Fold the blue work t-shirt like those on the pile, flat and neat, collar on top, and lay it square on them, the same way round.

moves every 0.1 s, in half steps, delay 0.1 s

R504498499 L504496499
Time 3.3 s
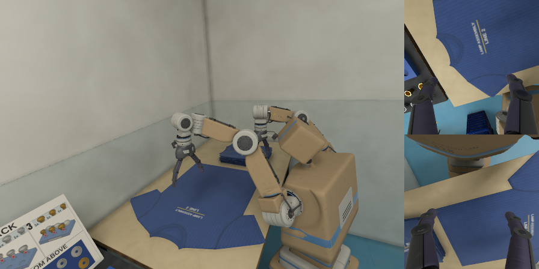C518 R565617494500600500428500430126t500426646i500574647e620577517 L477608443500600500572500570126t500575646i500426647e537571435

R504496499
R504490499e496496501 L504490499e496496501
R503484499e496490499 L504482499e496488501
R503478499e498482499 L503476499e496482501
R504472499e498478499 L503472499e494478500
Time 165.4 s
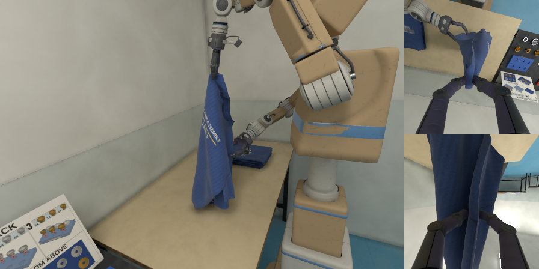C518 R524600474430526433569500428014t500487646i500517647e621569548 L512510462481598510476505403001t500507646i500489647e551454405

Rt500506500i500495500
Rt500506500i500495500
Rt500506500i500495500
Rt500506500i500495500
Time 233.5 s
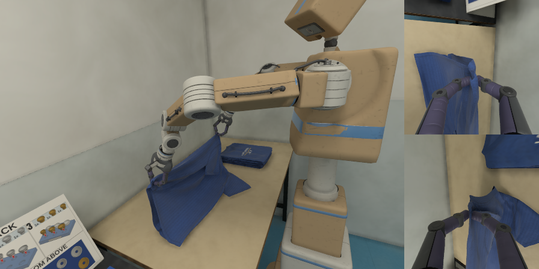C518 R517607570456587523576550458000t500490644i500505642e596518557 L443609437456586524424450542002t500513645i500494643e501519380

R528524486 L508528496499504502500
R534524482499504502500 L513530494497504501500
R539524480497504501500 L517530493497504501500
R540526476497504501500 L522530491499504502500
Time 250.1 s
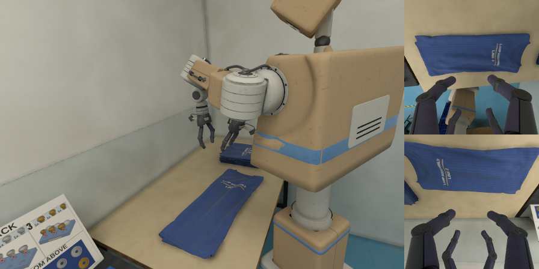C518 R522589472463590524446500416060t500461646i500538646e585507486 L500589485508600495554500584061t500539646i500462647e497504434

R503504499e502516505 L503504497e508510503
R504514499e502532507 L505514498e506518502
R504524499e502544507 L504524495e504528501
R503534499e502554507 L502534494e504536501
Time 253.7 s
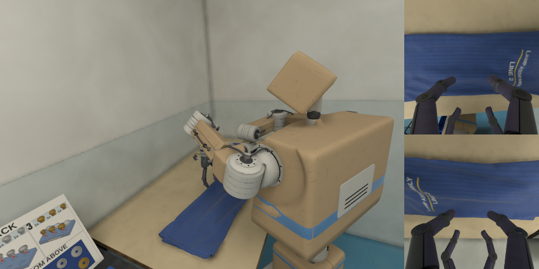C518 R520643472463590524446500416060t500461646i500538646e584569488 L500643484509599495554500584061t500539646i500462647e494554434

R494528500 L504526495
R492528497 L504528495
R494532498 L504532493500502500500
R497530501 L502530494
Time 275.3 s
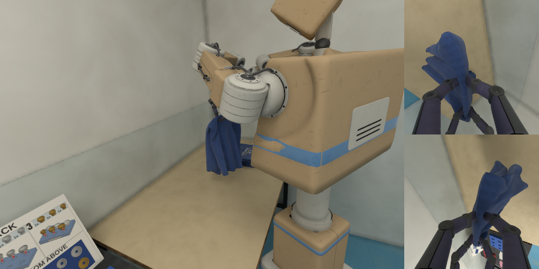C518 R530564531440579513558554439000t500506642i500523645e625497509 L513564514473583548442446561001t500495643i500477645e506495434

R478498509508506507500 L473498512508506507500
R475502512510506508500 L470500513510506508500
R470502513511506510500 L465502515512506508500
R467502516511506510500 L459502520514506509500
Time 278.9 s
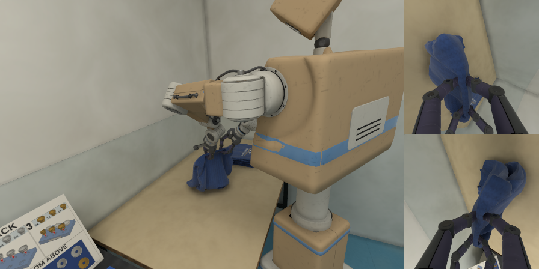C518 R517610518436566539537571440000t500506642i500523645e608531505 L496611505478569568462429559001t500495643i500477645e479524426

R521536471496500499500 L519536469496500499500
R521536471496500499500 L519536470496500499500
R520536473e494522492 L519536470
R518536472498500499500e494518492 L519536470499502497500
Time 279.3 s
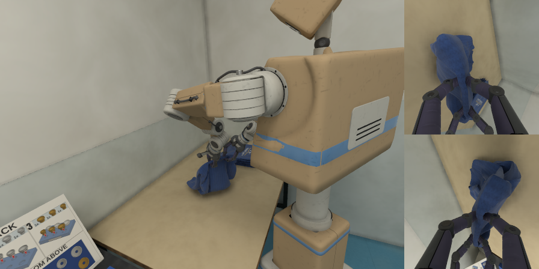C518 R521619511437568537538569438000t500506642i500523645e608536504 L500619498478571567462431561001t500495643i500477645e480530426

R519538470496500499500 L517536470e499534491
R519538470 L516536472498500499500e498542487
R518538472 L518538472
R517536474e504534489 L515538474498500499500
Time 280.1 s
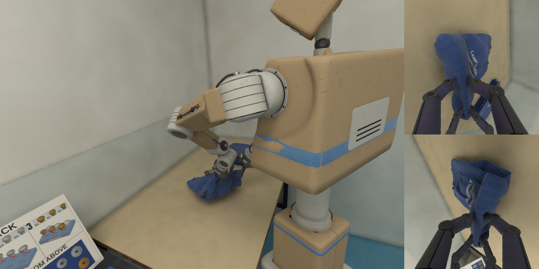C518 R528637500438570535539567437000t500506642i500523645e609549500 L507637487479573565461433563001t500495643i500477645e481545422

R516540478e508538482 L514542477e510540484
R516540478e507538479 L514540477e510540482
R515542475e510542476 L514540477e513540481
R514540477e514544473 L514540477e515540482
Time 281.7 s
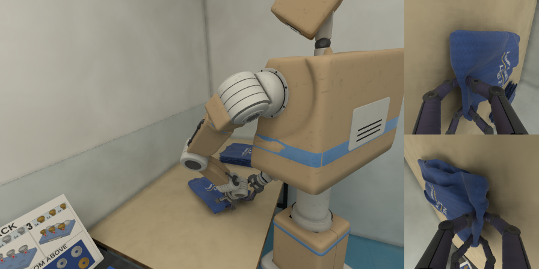C518 R537663485438570535539567437000t500506642i500523645e616573484 L517663472480573565461433563001t500495643i500477645e491569410

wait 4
Rt500513491i500473489 Lt500486490i500527489
Rt500499498i500482495 Lt500500497i500518495
Rt500480503i500496500 Lt500518502i500504500
Rt500475503i500504502 Lt500530503i500496502
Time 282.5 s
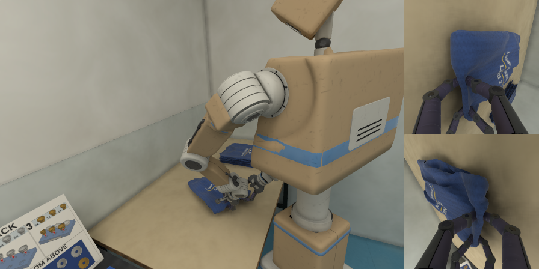C518 R537663485438570535539567437001t500504642i500522645e616573484 L517663472480573565461433563001t500496643i500478645e491569410

Rt500474503i500509503 Lt500529502i500492502
Rt500482501i500508502 Lt500518501
Rt500492500 Lt500505500i500497501
Rt500498500 Li500499500
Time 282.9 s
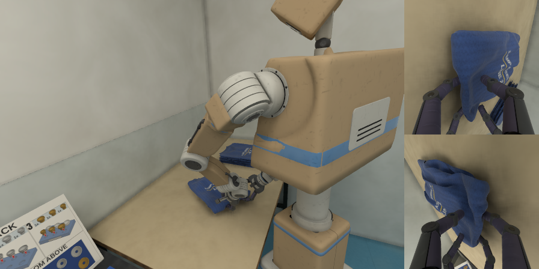C518 R537663485438570535539567437033t500476646i500525647e617573484 L517663472480573565461433563036t500527646i500475646e491569410

hold
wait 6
R502498501 L499496497501502498500
R504498501503500499500 L497496497e491502490
R505498504503502499500 L495498496503504497500e488504485
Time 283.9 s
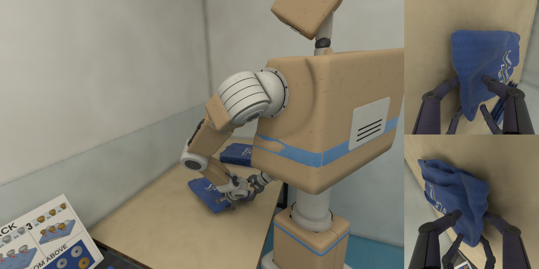C518 R537663485438570535539567437036t500474646i500526647e617573484 L517663472480573565461433563036t500527646i500474646e490569410

R507498504501504498500 L493498496504506495500e486502485
R509498505501504496500 L491498495504506495500e486500487
R509498505503502497500 L491498495504506493500e486500487
R507498504503502497500 L491498495504506493500e486502485
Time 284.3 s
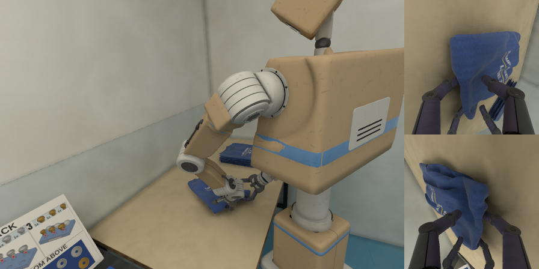C518 R539663486440571537539567437036t500474646i500526647e617573484 L515663471485572567461433563036t500527646i500474646e487570407

R507498504501504496500 L491498495504506495500e486502485
R508498503501504496500 L491498495504506495500e488502485
R507496504 L493498496504506495500e488502485
R506496502503502499500 L495498496503504497500e492504487
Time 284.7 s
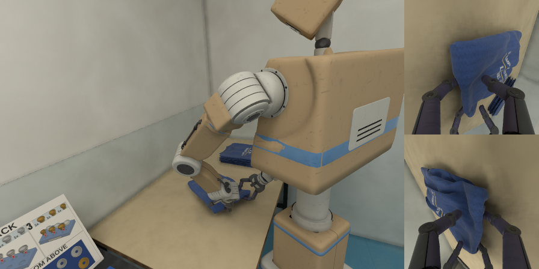C518 R540663487443572540540567437036t500474646i500526647e617573484 L513663470491571570461433563036t500527646i500474646e484570403

R504498501 L497498497e495504490
hold
hold
hold
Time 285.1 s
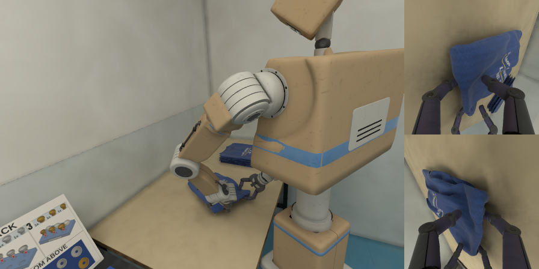C518 R541663488444572541539567437036t500474646i500526647e617573484 L512663470494570571461433563036t500527646i500474646e483570401

hold
hold
L500498500
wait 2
R501496503t500503500i500496500 Lt500497500i500503500
R499496504t500505500i500495500 Lt500495500i500505500
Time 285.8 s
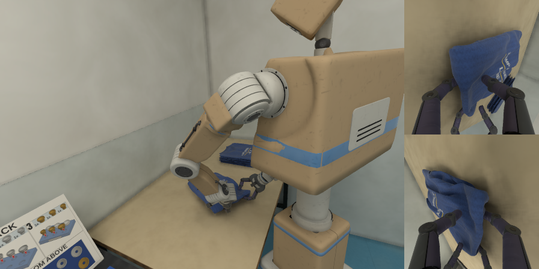C518 R541663488444572541540567437036t500474646i500526647e617573484 L512663470494570571461433563036t500527646i500474646e483571401

R499498504i500495500 Lt500495500
R499498504t500505500i500495500 Lt500495500i500505500
Rt500505500i500495500 Lt500495500i500505500
Ri500495500 Lt500495500i500505500
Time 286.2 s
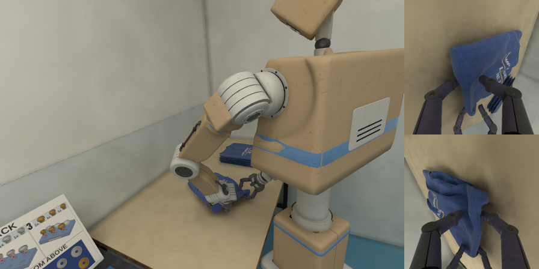C518 R540663489444572541540567437026t500479646i500521647e617573484 L512663470494570571461433563026t500521646i500478646e483571401

Rt500505500i500494500 Lt500495500i500505500
Rt500505500i500494500 Lt500495500i500505500
Ri500494500 Lt500495500i500505500
Rt500505500i500494500 Lt500495500i500505500
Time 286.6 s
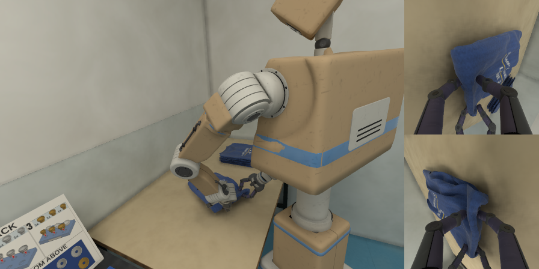C518 R540663489444572541539567437012t500486646i500514647e617573484 L512663470494570571461433563014t500515646i500484647e483571401

Rt500505500i500494499 Lt500495500i500505500
Rt500505500i500494499 Lt500495500i500506500
Rt500505500i500494500 Lt500494500i500506500
Rt500505500 Lt500494499i500507499
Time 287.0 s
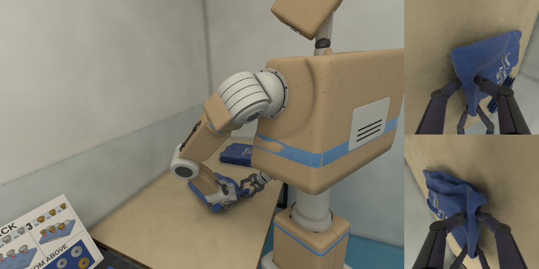C518 R540663489444572541539567437003t500490647i500510648e617573484 L512663470494570571461433563006t500510647i500487648e483570401

Rt500506499i500493499 Lt500492499i500509499
Rt500505499i500496498 Lt500492496i500512495
Rt500511495i500483492 Lt500483491i500526487
Rt500520489i500470483 Lt500474485i500538477
Rt500526484i500462475 Lt500472484i500539475
Li500538476
Rt500525485
Ri500462476
R503494497 L499494502
R504490495 L499490504e494498494
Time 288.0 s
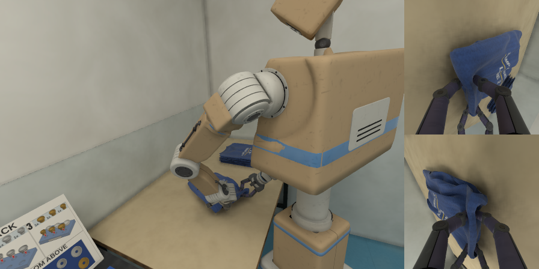C518 R540663489444572541540567437001t500492647i500510648e617573484 L512663470494570571461433563003t500509647i500489648e483570401

R503484499498500499500 L499484504499500497500e491498490
R502480501 L499480502e486494491
R501476503498500499500 L502476501
R501472503498500499500 L500472500498500499500
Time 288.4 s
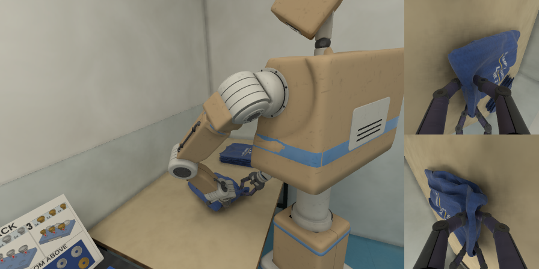C518 R540660489444572540540566437001t500492647i500510648e618571487 L511660471494571570460434563003t500509647i500489648e480569399

R501466503498500499500 L499466504
R501462503497500497500 L499462504498500499500
R501456504497500497500 L499456504496500499500
R500454506496500499500 L501452504497500497500
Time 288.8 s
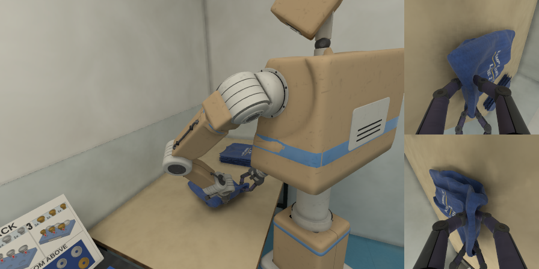C518 R540654490445574539541565435001t500492647i500510648e620568491 L511654472495572569460435564003t500509647i500489648e477566400

R499448508496500499500 L500448506497502497500
R499442510496500499500 L499444508495500496500
R498440512495500496500 L499440510494500498500
R499438515495500496500 L498438512494500498500
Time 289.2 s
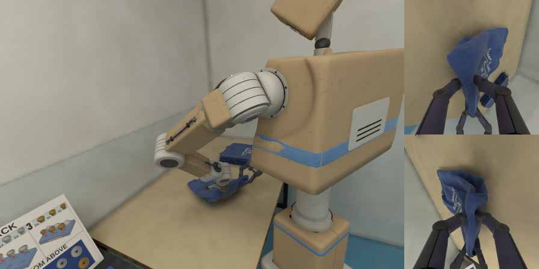C518 R540643492446576537542562434001t500492647i500510648e624564496 L510643473497574567458438566003t500509647i500489648e471559399

R499436516495498496500 L497436514495498496500
R499440516495498496500 L500438513495498496500
R500438517495498496500 L501438515495498496500
R500438519495498496500 L500436517494496498500e495464526
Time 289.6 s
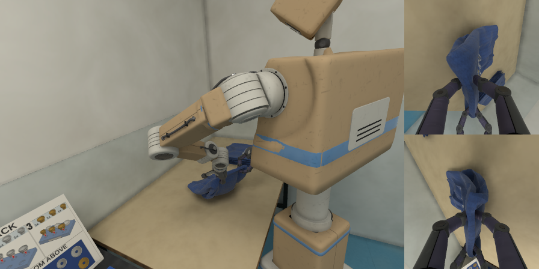C518 R539629496448579533544558432001t500492647i500510648e627561500 L510629477498577564456442568003t500509647i500489648e466551401

R499440521495498496500 L500438517494496498500
R499438521495496496500 L500438517494498498500
R499440521 L500440517494498498500
R497438520497498497500 L500440517494496498500
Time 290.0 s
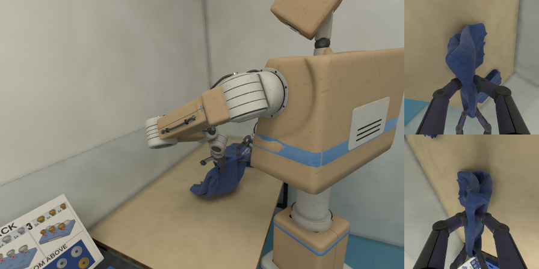C518 R539617500449581529547555431001t500492647i500510648e626557502 L510617480498579562453445569003t500509647i500489648e466546405

R499440521497496497500 L502440518494496498500
R499440521497496497500 L504440518497496497500
R500440523497496497500e488446521 L504440520496496499500
R500440525497496497500e492432525 L504440520496496499500e512450532
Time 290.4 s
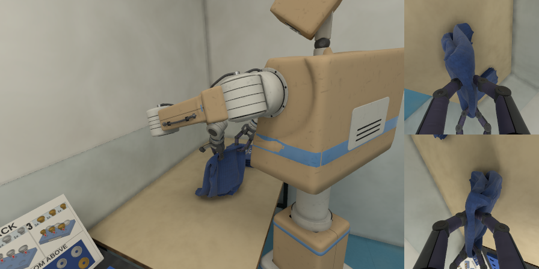C518 R538603505449582526550552431001t500493647i500510648e623546507 L510603485498581559450448569003t500508647i500489648e468536413

R501440528497496497500e496426524 L503440522496496499500e513444530
R501442528497496497500e503424522 L503442522496494499500e516452529
R500442530498494499500e503432516 L507442523498494499500e517458525
R500440530498494499500 L506440525499494497500e517454523
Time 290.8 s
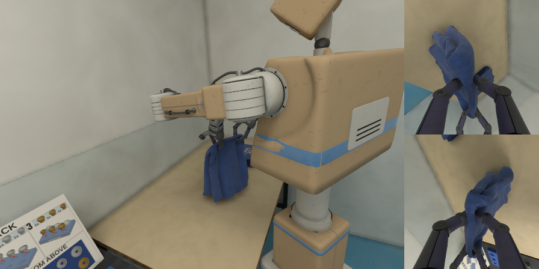C518 R538592511450584523553550431000t500493647i500510648e623534511 L510592490497582557447450569003t500508647i500489648e470527418

R500440532498494499500 L506442525498494499500e521452524
R500444532498494499500e501448504 L504444525498494499500e522448522
R500448532500494500500e503452503 L504448525500494500500e522448516
R500452530500494500500 L504454525500494500500e523460514
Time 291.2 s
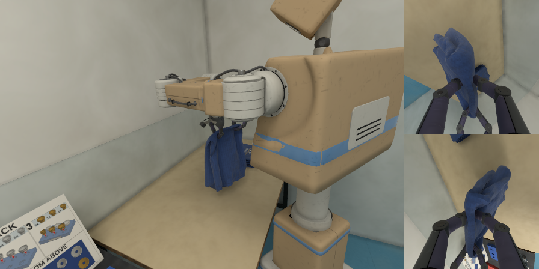C518 R537580518450584519556548433000t500493647i500510648e625522513 L511580496495583556444452567003t500508647i500489648e475516422

R498456529500494500500 L504456525500494500500e525468515
R498460529502496501500 L503460522502494501500e526466515
R500466525502496501500 L504466520e524462510
R499470523502496501500 L502468520502496501500e522474510
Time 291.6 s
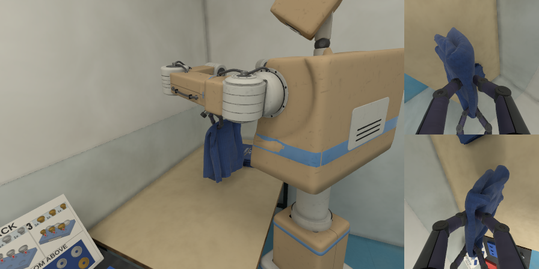C518 R537571526449584517559549435000t500493647i500510648e625516513 L511571502493583556441451564003t500508647i500489648e480507425

R500474519502496501500 L501472515502496501500e520486511
R499476516502496501500 L502478513502496501500
R500480513 L501482511502496501500
R499484508501498503500 L502484507
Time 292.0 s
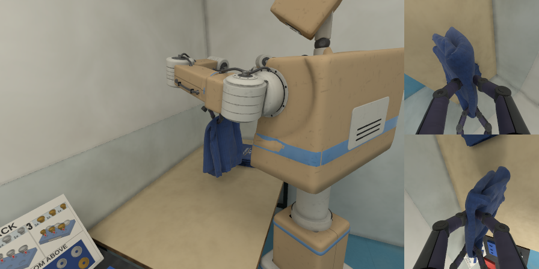C518 R537566531448584516561549438000t500493647i500510648e625512512 L512566507491582556439450562003t500509647i500489648e484503427

R500488506 L501486504
R501490504 L502490501
L501494498500498500500
hold
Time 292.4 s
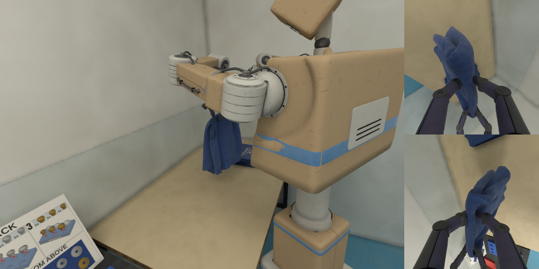C518 R536564533447583516561550439000t500493647i500510648e625511512 L512564509490582556439450562003t500509647i500489648e486501428

hold
hold
hold
R500498494 L500498494
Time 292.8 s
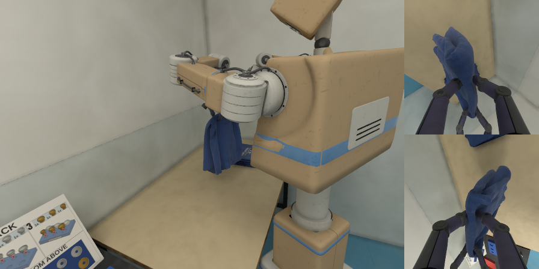C518 R536563533447583516561550439000t500493647i500510648e625511512 L512564509489582556439450561003t500509647i500489648e486501428

hold
R500496494
L499496496
R499496496
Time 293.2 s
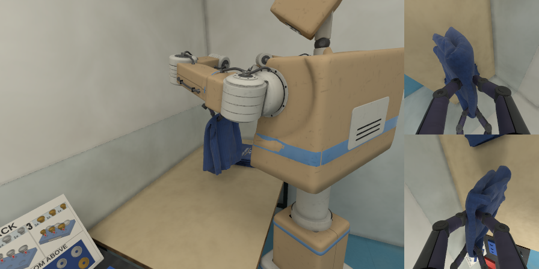C518 R536564533447583516561550438000t500493647i500510648e625511512 L512564508489582556439450561003t500509647i500489648e486501428

hold
hold
R501498496501500498500 L499496496499500502500
R500498494503500497500 L500496494499498502500
R498496493506502496500 L500498494497496503500
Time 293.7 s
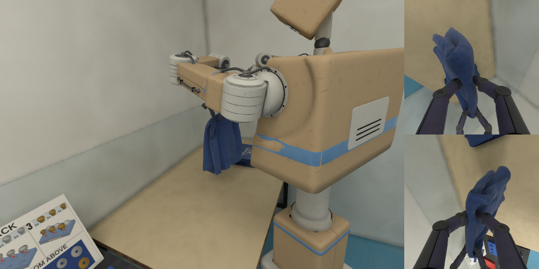C518 R536564533448584517561550439000t500493647i500510648e624511512 L511564508489582556439450561003t500509647i500489648e486501428

R499496491506506494500 L501498492494496506500e525484508
R499496491506506494500 L499496491493494508500e529478508
R499496491506506494500e478482490 L499494491494494506500e528484510
R499496491507506492500e476478490 L501496492494494506500e530488510
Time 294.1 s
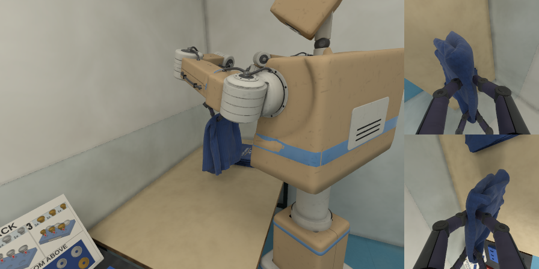C518 R536564532453585523561550439000t500493647i500510648e621508511 L511564507483584551439450561003t500509647i500489648e491497430

R499496491507506492500e474480489 L498498493493492508500e534490512
R497496490507506492500e475482487 L496498492493494508500
R499496491509506492500e475482487 L498496493494494506500e531488509
R499498491509506492500e475486487 L499498491494494506500
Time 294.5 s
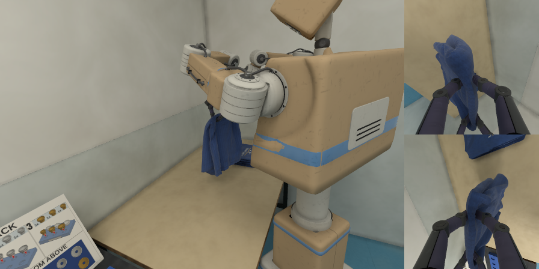C518 R535564531459586530561550439000t500493647i500510648e616504508 L510564506476586546439450561003t500508647i500489648e498494432

R498496493506504494500e475488487 L501496492494494506500
R498498493504504495500e481486487 L500496494494496504500e528492505
R498498493503502497500 L499496496497498503500
hold
